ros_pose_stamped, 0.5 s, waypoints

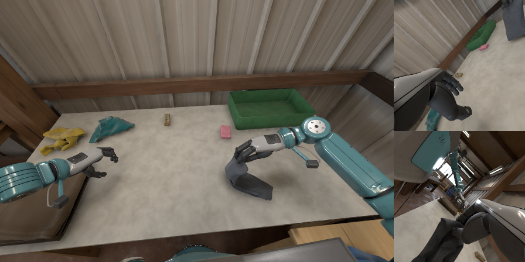R 369 -198 188, 3 51 -86, 5 86 51, 0, tips 16 42 122, 21 57 126, 4 55 125. L 435 264 143, 21 -15 -97, -79 56 -26, 41, tips 15 -19 125, 21 -74 125, 4 -74 125. Base. Head -8 48. Camera 123 -11 633, 66 -9 -74, -14 -99 0
right_pose: {position: {x: 0.3690, y: -0.1982, z: 0.1876}, orientation: {x: 0.029, y: 0.964, z: 0.263, w: 0.010}}
right_gripper: {position: 0.0000}
right_thumb: {thumb_x: 0.0162, thumb_y: 0.0421, thumb_z: 0.1223}
right_index: {index_x: 0.0211, index_y: 0.0573, index_z: 0.1258}
right_middle: {middle_x: 0.0043, middle_y: 0.0554, middle_z: 0.1251}
left_pose: {position: {x: 0.4349, y: 0.2644, z: 0.1427}, orientation: {x: -0.454, y: 0.881, z: -0.114, w: 0.060}}
left_gripper: {position: 0.0406}
left_thumb: {thumb_x: 0.0150, thumb_y: -0.0188, thumb_z: 0.1247}
left_index: {index_x: 0.0213, index_y: -0.0744, index_z: 0.1252}
left_middle: {middle_x: 0.0041, middle_y: -0.0742, middle_z: 0.1253}
base: {forward: 0.0000, left: 0.0000, turn_left: 0.000}
head: {pan: -0.140, tilt: 0.837}

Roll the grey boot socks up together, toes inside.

right_pose: {position: {x: 0.3726, y: -0.1490, z: 0.1425}, orientation: {x: 0.031, y: 0.970, z: 0.240, w: 0.007}}
right_thumb: {thumb_x: 0.0202, thumb_y: 0.0730, thumb_z: 0.1064}
right_index: {index_x: 0.0194, index_y: 0.0316, index_z: 0.1136}
right_middle: {middle_x: 0.0046, middle_y: 0.0431, middle_z: 0.1187}
left_pose: {position: {x: 0.4350, y: 0.2646, z: 0.1426}, orientation: {x: -0.454, y: 0.881, z: -0.115, w: 0.060}}
left_gripper: {position: 0.0403}
left_thumb: {thumb_x: 0.0149, thumb_y: -0.0188, thumb_z: 0.1247}
left_index: {index_x: 0.0215, index_y: -0.0742, index_z: 0.1253}
head: {pan: -0.142, tilt: 0.837}
